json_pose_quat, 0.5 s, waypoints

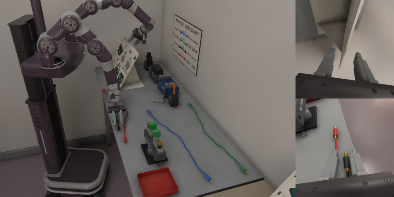R 410 -272 44, 22 -76 -61, -97 -26 -2, 26. L 414 407 281, -58 38 -72, -81 -32 48, 44. Base. Camera 632 -1367 897, -5 85 -53, 100 6 2
{"right": {"position": [0.410, -0.272, 0.044], "rotation": [0.261, 0.708, -0.551, 0.357], "gripper": 0.026}, "left": {"position": [0.414, 0.407, 0.281], "rotation": [0.034, 0.723, -0.580, -0.374], "gripper": 0.044}, "base": [0.000, 0.000, 0.000]}

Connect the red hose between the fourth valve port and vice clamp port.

{"right": {"position": [0.410, -0.272, 0.064], "rotation": [0.262, 0.709, -0.549, 0.358]}, "left": {"position": [0.430, 0.414, 0.311], "rotation": [0.033, 0.720, -0.583, -0.375]}, "base": [0.000, 0.000, -0.001]}
